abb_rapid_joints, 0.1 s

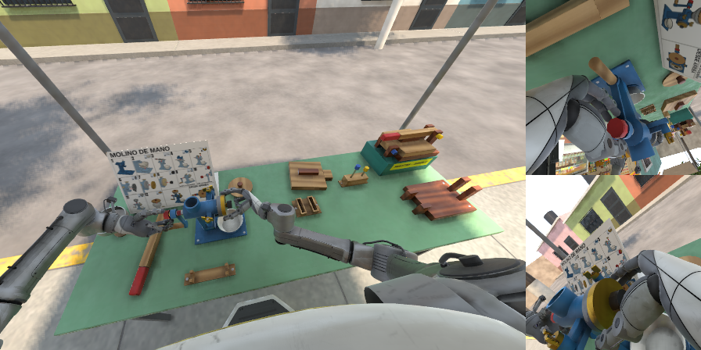R joints 14 30 -57 99 -37 -6 147, 512 56 170, 1 97 -24, 100 -1 0, 91, tips 10 -3 134, 26 105 136, 7 104 136, -11 43 71. L joints 12 52 -18 89 121 -80 102, 511 277 167, 5 -97 25, 18 26 95, 39, tips 14 -23 134, 26 -78 135, 6 -78 135, -11 -43 71. Torso joints 824. Base. Head -12 49. Camera 131 -14 760, 64 -13 -75, -20 -98 0
T_ROB_R: MoveAbsJ [14.0,29.7,-56.5,99.0,-36.5,-6.1,146.8], vmax, fine, tool0;
T_ROB_R: g_MoveTo 90.9;
T_ROB_R: Set_thumb [9.9,-2.5,133.8];
T_ROB_R: Set_index [25.9,104.7,135.6];
T_ROB_R: Set_middle [6.7,104.4,135.7];
T_ROB_R: Set_ring [-10.6,43.4,71.0];
T_ROB_L: MoveAbsJ [12.3,51.6,-17.7,88.9,121.2,-79.9,102.1], vmax, fine, tool0;
T_ROB_L: g_MoveTo 38.7;
T_ROB_L: Set_thumb [14.1,-23.3,134.0];
T_ROB_L: Set_index [25.6,-77.8,135.1];
T_ROB_L: Set_middle [6.3,-78.5,134.7];
T_ROB_L: Set_ring [-10.7,-43.2,71.3];
Set_torso [824.3];
Set_base [0.0,0.0,0.0];
Set_head [-11.5,48.8];

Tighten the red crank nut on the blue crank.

T_ROB_R: g_MoveTo 90.3;
T_ROB_R: Set_thumb [9.8,-2.0,133.8];
T_ROB_R: Set_index [25.8,103.9,135.5];
T_ROB_R: Set_middle [6.7,104.0,135.7];
T_ROB_R: Set_ring [-10.6,43.9,70.6];
T_ROB_L: MoveAbsJ [12.5,51.6,-17.7,88.8,121.1,-80.0,101.8], vmax, fine, tool0;
T_ROB_L: Set_thumb [14.4,-23.3,134.1];
T_ROB_L: Set_index [25.6,-78.3,135.0];
T_ROB_L: Set_middle [6.3,-78.4,134.8];
T_ROB_L: Set_ring [-10.7,-43.2,71.4];
Set_base [0.0,0.2,0.0];
